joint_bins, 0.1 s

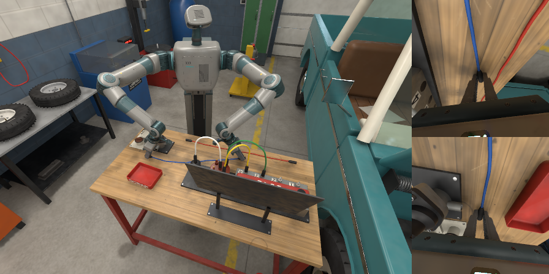R joints 96 34 -126 101 -93 81 -4, 557 -311 17, -13 -38 -91, 95 -33 0, 17. L joints 95 24 -126 97 -97 85 -12, 589 265 18, -3 50 -87, -100 -6 0, 17. Torso joints 742. Base. Camera 1394 22 915, -74 2 -67, 3 100 0

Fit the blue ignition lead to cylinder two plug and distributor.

132 130 130 131 130 130 127 1 132 131 130 132 130 129 127 0 128 128 128 128
